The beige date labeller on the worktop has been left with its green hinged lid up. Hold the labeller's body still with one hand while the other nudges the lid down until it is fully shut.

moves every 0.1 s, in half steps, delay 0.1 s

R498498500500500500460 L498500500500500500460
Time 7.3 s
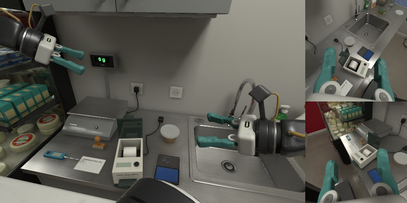C530 R529557318420529553552488585072e541583229 L451530355576551539532523408072e411471264

R491502511498500498460 L500510500498498500460
R480508528496500496460 L504528500496494502460
R469516551493500493500 L510552499492490505500
R458524572491500489460 L516574501490486505500
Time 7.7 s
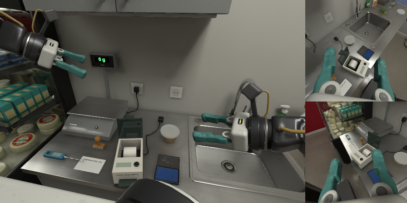C530 R526559322421531552551489585043e543583231 L452534355575552541535521409064e411471264

R452530585491500487468 L520588500489482507460
R448532591491500487500 L520594500487482507468
R448532591489500487500 L520594498487482507500
R446532591489500485500 L520596498487482507500
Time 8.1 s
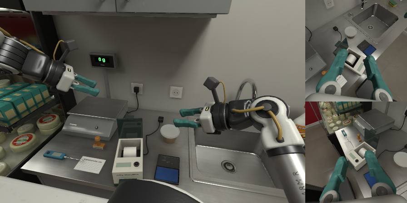C530 R517565340423542548549491586030e551578242 L456553356567559544544515412032e411470273

R448532589489502485500 L518594496487482507500
R448534587491502485500e514472591 L518594496487480507500
R448534589491502485500e505474598 L518596494487480507500
R448534587491502487500 L517594492487482507500
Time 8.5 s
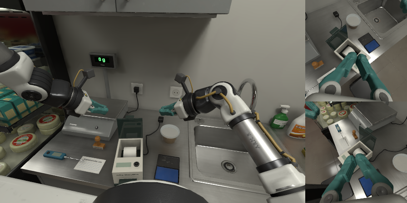C530 R506572359428554544548493587000e557571260 L461573355558567546555509417000e413472289

R448536587489502487500 L517596492487482509500e564538568
R448538587489500485500 L517596492487480509500e593544554
R450540587491500485500 L517594492487480509500e604552541
R452542585491502487500 L517594492487482507500e603560531
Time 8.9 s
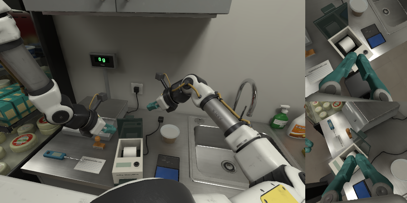C530 R495580377433564538547496588000e555565281 L465593354548575545565504424000e425480304

R451544583491502487500 L515594493489482507500e604568519
R453546581491502485500 L513592493489482507500e601574507
R456546572491500487500 L511582493489482507500e590572496
R463542562493500489500 L512570495491484507500e575566489
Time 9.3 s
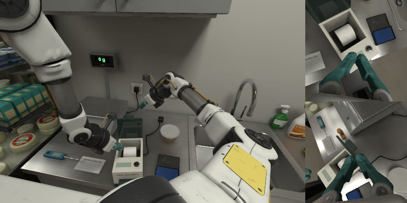C530 R486590395440573533546499589000e544559301 L469613353539581543574500432000e446494309

R472534545495502490500 L510554495494488505500e557554489
R481524530495502492500 L506540495496492504500e537540493
R490514517 L502522496498496502500e518524498
R495506507
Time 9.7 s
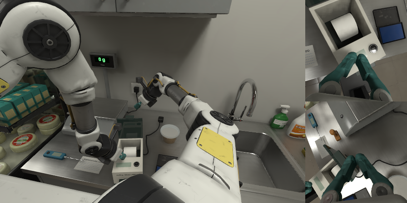C530 R481597404444577529546501589000e531556312 L471624353533585542579500438000e458505307

L500500498
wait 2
L498498498
hold
R496498496 L496496496
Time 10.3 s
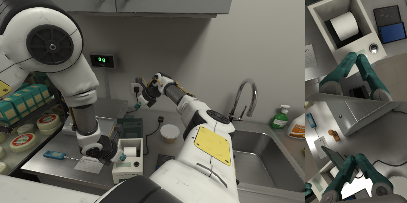C530 R481598404444577529547500589000e530556313 L471625353533585542579500438000e459506307

R495496494
hold
hold
hold
R500524504 L500518498
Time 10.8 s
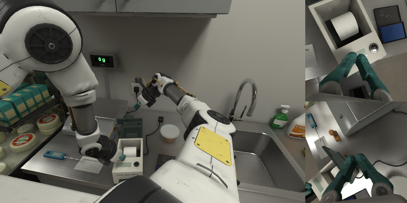C530 R480598404444577529547500589000e530556312 L471624352533585542579500438000e459506307

R503548508 L502536498
R503556506 L502542498
R502546502 L500534498
R498534498 L498524496500498500500
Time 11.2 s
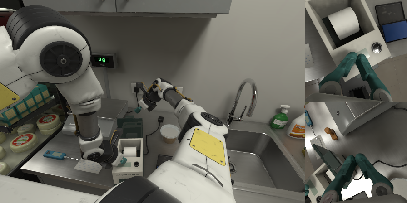C530 R481606405444577529546501589000e527559313 L471631352533585542579500438000e461512308

R498522498 L498516496
R498510496 L498508496
hold
R500500498500500498500
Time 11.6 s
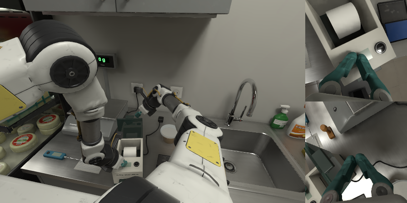C530 R481611405444577529547500589000e525561313 L471634352533584543579500439000e463515308

hold
hold
R498496482
R499496462500500498500
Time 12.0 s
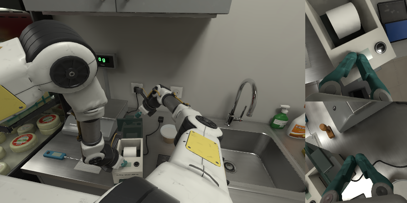C530 R481612405444578529547500589000e525561313 L471634352533584543579500439000e463515308

R501498442500500496500
R501500428498500496500
R501506422498500496500
R501514424496500496500
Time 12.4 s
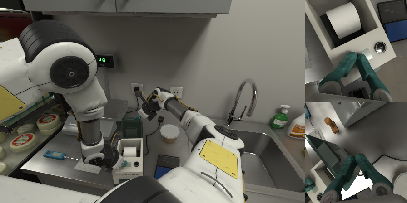C530 R482611395446579529547499588000e536563306 L471634352533584543579500439000e463515309

R499524428496500496500
R500534432496498496500e528524453
R500542438498498496500
R501548446498500496500
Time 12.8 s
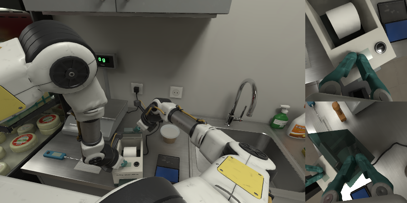C530 R482616380449581528547499588000e544567296 L471634352533584543579500439000e463515309

R500548456
R499544468498500498500
R498536480
R499530486
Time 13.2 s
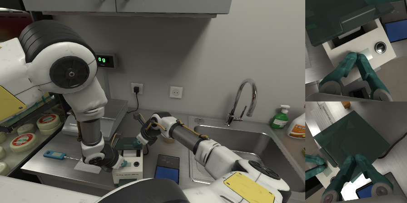C530 R483626371450582528547499588000e547571289 L471634352533584543579500439000e463515309

R499524492
R499518494
R500512496
R500512496498500498500
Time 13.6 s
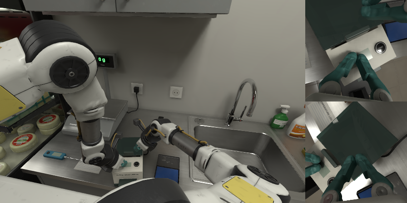C530 R483631369450582527547499588000e546573288 L471634352533584543579500439000e463515309

R500512496
hold
hold
R500484496 L496484496
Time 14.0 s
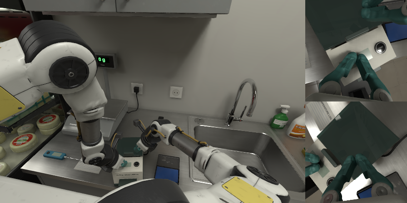C530 R483632369450583527547499588000e546573288 L471634352533584543579500439000e463515309

R503458494500500498540e512488495 L489458495498500500540
R513430487500500500540e523478486 L479430494498500500540
R524418476500500500540e530472477 L465420487500500500540
R535422465500498500540 L450422482500500500540
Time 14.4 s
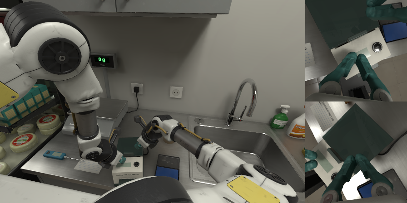C530 R484625368451583527547500588000e549571286 L470626352532585542579500439000e460507307

R541434460500498500540 L442434481500500500540
R537452464500500500540 L446454483500500500529
R530468473498500500540 L457470488
R515484487498500500540 L475484494
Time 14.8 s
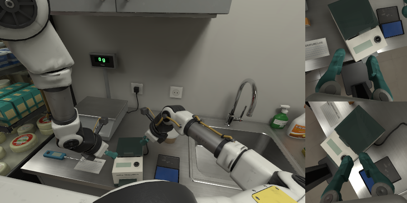C530 R492611361451583527547499588023e556565278 L459613348532585542579500439044e451494304

R504494496498500500532
hold
hold
hold
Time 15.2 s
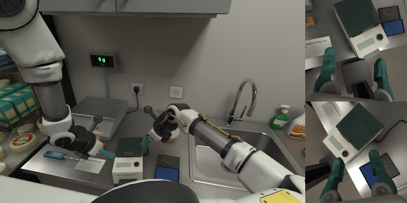C530 R495609360451583526547500588056e557564276 L456611348532585542579500439072e449492304

hold
hold
hold
hold
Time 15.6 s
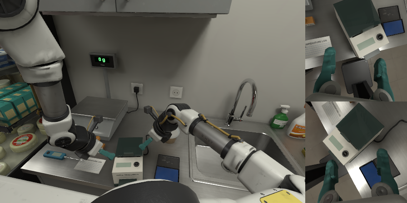C530 R495609359451583526547500588072e557564276 L456611348532585542579500439072e449492304

hold
hold
hold
hold
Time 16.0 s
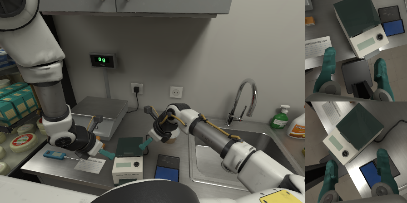C530 R495609359451583526547500588072e557564276 L456611348532585542579500439072e449492304

done
